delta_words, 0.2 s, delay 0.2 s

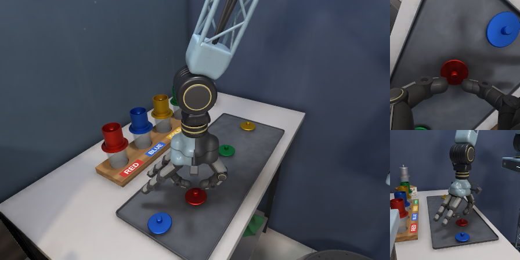R -10 480 456, -1 100 0, -100 -1 7, 20, tips 0 -23 158, 30 124 157, 0 20 160, -30 123 158. Camera 530, -1 55 83, 100 2 0

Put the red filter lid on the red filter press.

R down 20 close 14t500507500i500499501m500491500r500502498
